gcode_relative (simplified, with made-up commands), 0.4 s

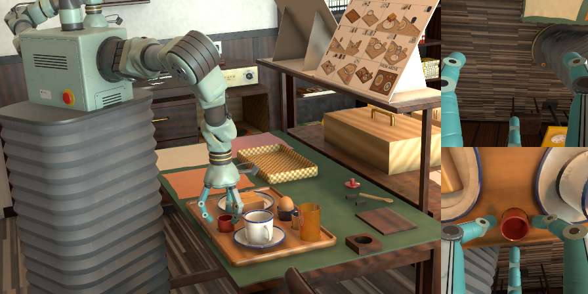R 66 -474 53, 0 0 -100, -94 -34 0, 59, tips 0 -38 146, 32 19 146, -33 19 146. L 392 343 389, 0 0 -100, 0 -100 0, 142, tips 0 82 147, 71 -41 147, -71 -41 147. Base. Camera -1070 -1406 702, 74 60 -30, 62 -78 -6

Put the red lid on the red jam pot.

T1 G91 G1 X10.3 Y-1.4 Z23.5 A0.0 B0.0 C0.0 S59.3
